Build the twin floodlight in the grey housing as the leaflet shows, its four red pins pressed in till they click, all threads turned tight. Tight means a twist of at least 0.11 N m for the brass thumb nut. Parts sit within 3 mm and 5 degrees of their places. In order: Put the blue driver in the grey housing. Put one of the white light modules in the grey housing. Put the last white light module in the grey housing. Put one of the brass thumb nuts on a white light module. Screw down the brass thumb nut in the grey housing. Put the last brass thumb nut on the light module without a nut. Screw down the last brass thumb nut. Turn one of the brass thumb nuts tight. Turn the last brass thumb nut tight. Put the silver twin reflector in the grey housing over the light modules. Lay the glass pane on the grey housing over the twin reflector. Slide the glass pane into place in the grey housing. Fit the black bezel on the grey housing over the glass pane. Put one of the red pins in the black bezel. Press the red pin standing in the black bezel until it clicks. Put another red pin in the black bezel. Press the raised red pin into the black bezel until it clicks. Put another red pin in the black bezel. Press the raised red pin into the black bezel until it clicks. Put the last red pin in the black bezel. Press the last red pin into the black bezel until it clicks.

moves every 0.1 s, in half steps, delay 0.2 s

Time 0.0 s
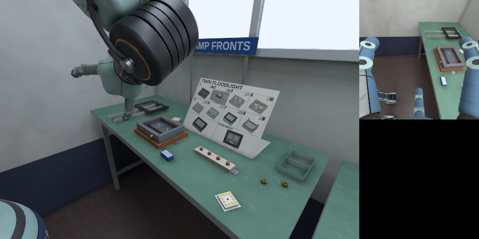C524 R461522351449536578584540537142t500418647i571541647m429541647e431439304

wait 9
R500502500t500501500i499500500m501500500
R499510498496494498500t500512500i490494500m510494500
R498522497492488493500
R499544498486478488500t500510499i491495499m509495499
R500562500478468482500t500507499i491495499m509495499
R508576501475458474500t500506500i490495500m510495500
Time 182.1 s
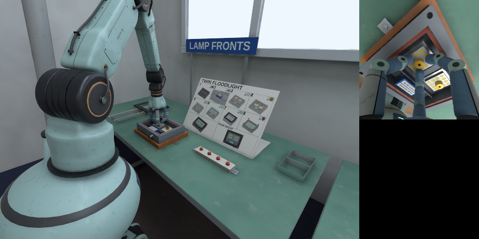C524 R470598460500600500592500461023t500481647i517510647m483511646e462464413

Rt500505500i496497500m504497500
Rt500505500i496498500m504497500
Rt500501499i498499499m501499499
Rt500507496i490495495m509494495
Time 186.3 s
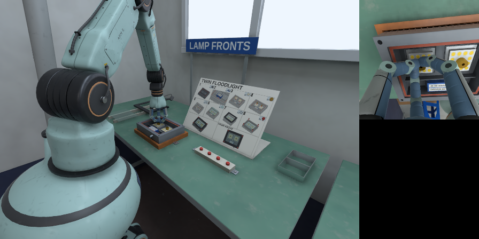C524 R470598462500600501512501401001t500494643i509501644m492495640e462463412

Rt500499500i501501500m499500500
Rt500497500i502503500m497502500
Rt500496499i503505500m496503500
Rt500490501i507508501m495509503
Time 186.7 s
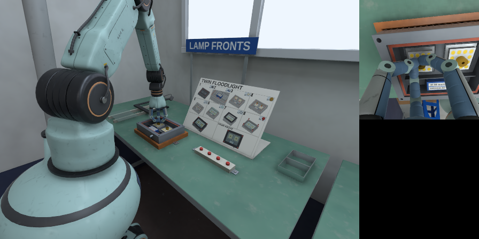C524 R470598461500600501512501401007t500491644i512500644m489494641e462463412

Rt500488503i508510503m494510505
Rt500488503i507510502m493510505
R500500500500492500500t500495502i502506502m496511504
R501500502500456500500t500500501i499502501m498507502
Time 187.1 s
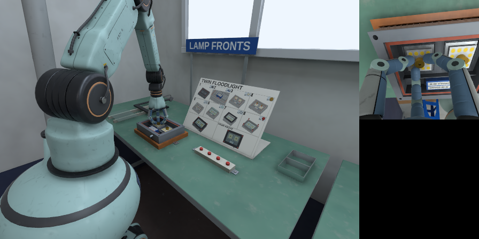C524 R469598460500600500512500401025t500478646i520509646m482504645e462463412

R501500502500418500500
R502502499502400499500m500502500
R502502499502404499500
R505502496500440500500
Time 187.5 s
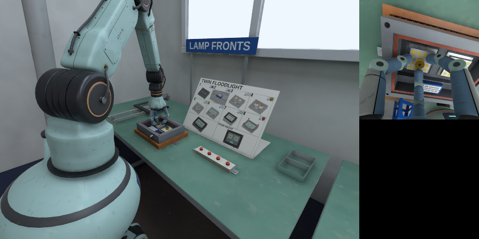C524 R470598460500600500559500420028t500478647i519511647m481510646e462463412

R509502493500478500500
R511500491m499502500
R509500493
R508502494m499500500
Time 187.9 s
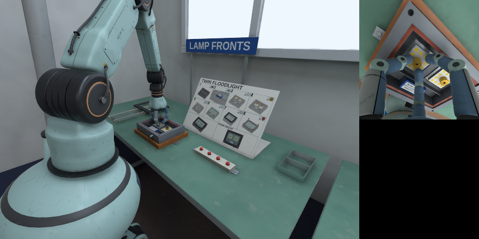C524 R471598459500600500579500439028t500477647i518511647m481511646e463463412

R508502494499502498500t500502499m500499500
R505502493499510498500t500504498i501500500
R503502495498520501500t500506498
R503502495498526501500t500507498
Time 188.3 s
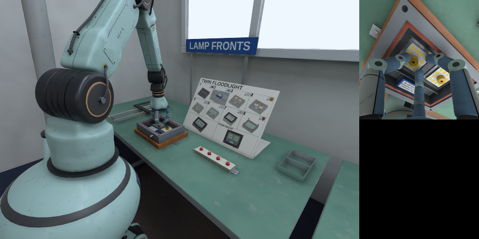C524 R472598458500600500578500438031t500473648i519511647m481511646e463463411

R501502494500528500500t500508498
R499502493500530500500t500510497
R501502494500532500500
R501502494499534498500t500511496
